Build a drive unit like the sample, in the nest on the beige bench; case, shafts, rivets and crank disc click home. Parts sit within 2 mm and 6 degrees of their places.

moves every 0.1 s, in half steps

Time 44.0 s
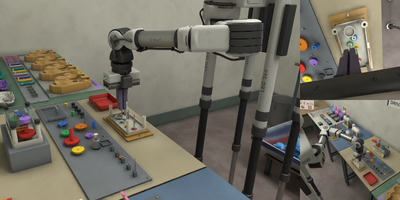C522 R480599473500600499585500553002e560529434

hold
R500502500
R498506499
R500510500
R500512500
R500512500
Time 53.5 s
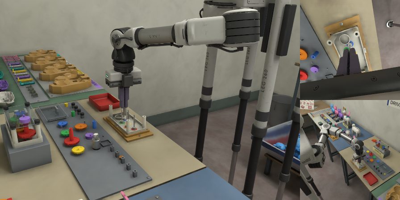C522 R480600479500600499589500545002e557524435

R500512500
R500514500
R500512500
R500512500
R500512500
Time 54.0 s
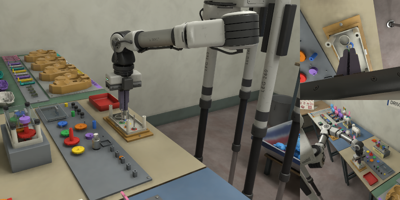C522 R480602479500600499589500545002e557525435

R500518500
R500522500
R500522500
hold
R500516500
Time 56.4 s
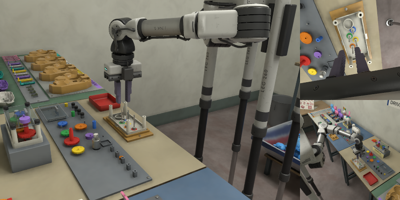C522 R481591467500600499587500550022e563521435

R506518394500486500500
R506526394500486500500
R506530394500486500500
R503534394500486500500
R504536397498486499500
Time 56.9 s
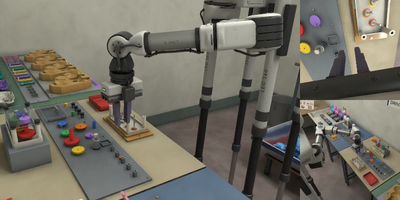C522 R483598441501600500580499560022e572526434

R503536403498488499500
R504534411498488499500
R503532426500490500500
R504528442499492502500
R502522465
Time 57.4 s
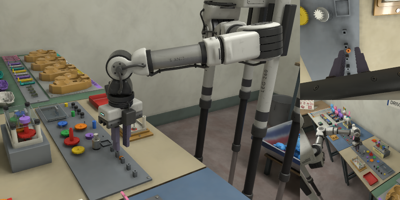C522 R485607422501600500575499567022e572531434

R500516482
R499510497498500499500
R500504500
hold
hold
R500512500
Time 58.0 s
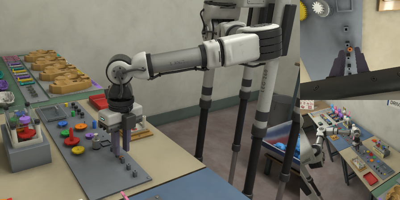C522 R485608421501600499575499567022e572532433

R500524500
R499528502
R499522502
R500512500
hold
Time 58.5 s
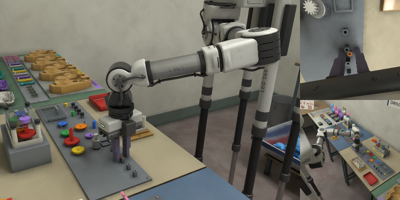C522 R485613421501600499575499567022e571535433

hold
hold
R500500500500500500478
hold
hold
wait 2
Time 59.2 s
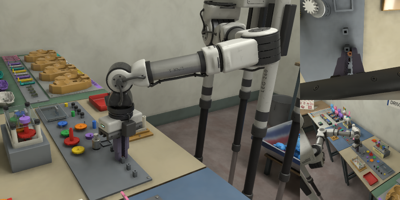C522 R485613421501600499575499567010e571535433

hold
R500494500
R500484500
R500464500
R500442500
R500430518500502500500
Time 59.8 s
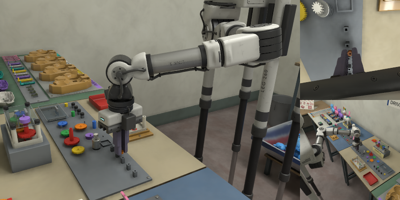C522 R484607421501600499575500567010e572532434

R501430547500506500500
R502446577500508500500
R502464595501510498500
R501482606503512499500
R502492608503512499500
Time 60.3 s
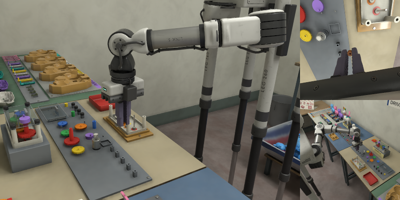C522 R484594439501600499579500561010e573524435

R501498606502512501500
R502502599500510500500
R502506586500510500500
R502508568501508498500
R501510547
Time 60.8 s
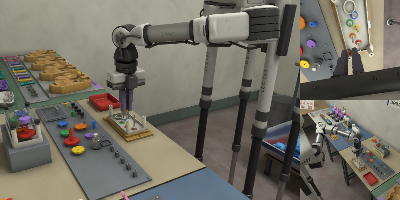C522 R484595462501600499584500554010e569522435

R500514527502502501500
R499512511
R501506503500502500500
hold
R500500500
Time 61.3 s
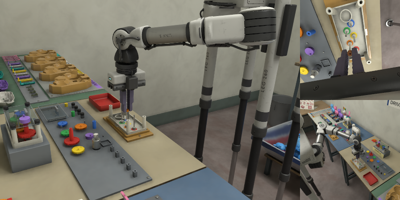C522 R484597466501600499585500553010e567523435

hold
hold
R501504498
R501506498
R500510500
R500512500
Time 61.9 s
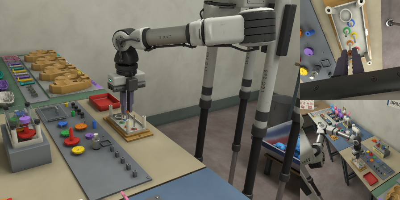C522 R484598466501600499585500553010e567523435

R500520500
R500526500
R500538500
R500544500
R500538500
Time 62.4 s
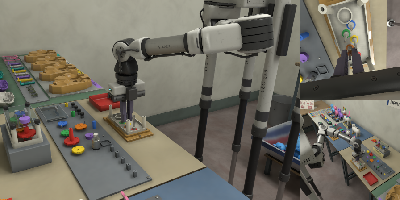C522 R484607465501600499585500552010e566527434

R500524500
R500514500
R500510500
hold
hold
R500502500500500500510
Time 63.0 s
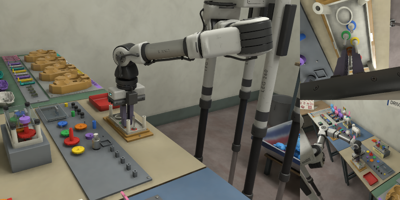C522 R484610465501600499585500553010e565529434

R500502500500500500508
hold
hold
R500498500
R500488500
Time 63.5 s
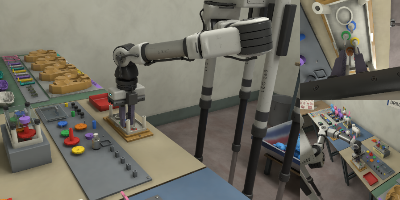C522 R484610466501600499585500553018e565529434

R500472500
R500444500
R497422501
R490414506e499466506
R479422516e481472506
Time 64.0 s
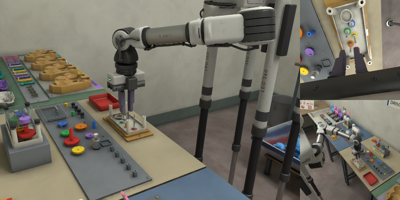C522 R484595466501600499585500553018e567522435

R448456537e441480506
R421490555e402494509
R406514567
R406518567
R406518567
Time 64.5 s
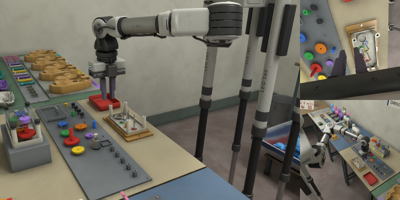C522 R465592479501600499585499553018e544521438

R406518567501500503500
R406520567
R406522567
R406522567
R407526565
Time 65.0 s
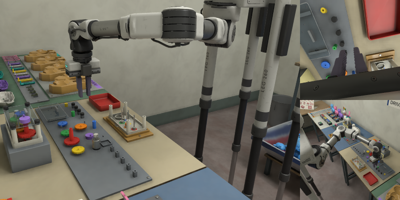C522 R442597495501600499585500553018e517525448

R412530561
R420534558
R435538546
R452538534
R474532516
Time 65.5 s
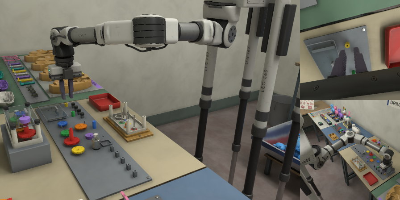C522 R423606508501600499585500553018e499532462

R489524508
R497512501
hold
hold
R501500498500500500504
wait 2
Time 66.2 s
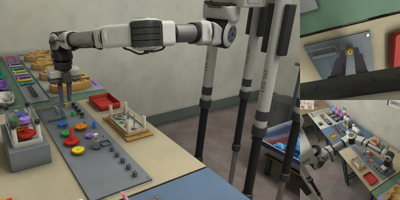C522 R422609509500600499585500553018e498534463

R501508498
R499514497
R499516497
R499512497
hold
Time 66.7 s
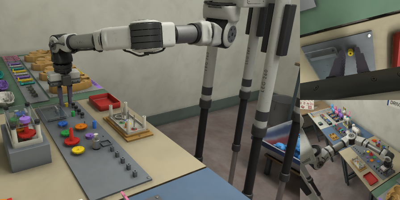C522 R422612508501600499585500553022e498535463

R500502500
hold
hold
R500500500501500503478
hold
R500500500500500500500
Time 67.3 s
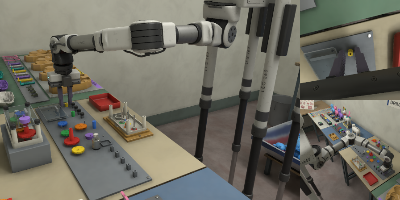C522 R422612508499600499585501553022e499536463

hold
hold
hold
R500494500
R500480500
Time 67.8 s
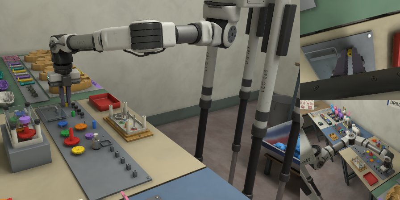C522 R422611509500600499585500553011e498535463

R509458496
R525436486
R548430470
R576440455
R596458443
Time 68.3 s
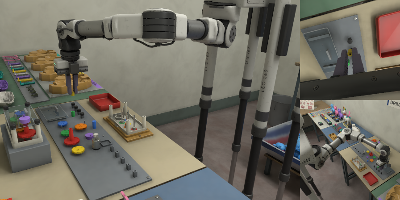C522 R433597502499600499585501553011e507527456

R605472438
R605482438
R605490438
R605494436
R605496436
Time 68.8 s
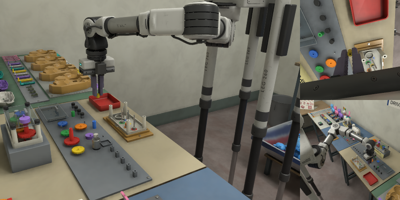C522 R459593487499600499585501553011e533521441

R605500438
R602504439e616502473
R592506445
R577508453
R555510467
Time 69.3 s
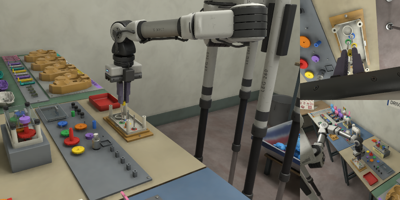C522 R482594473499600500585501553011e561521435

R531514482499500497500
R513512491
hold
hold
hold
R500504500
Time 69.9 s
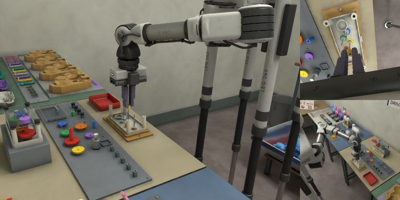C522 R485595472500600499585500553011e566521435

R500508500
R499510502
R499512502
R500518500
R500526500
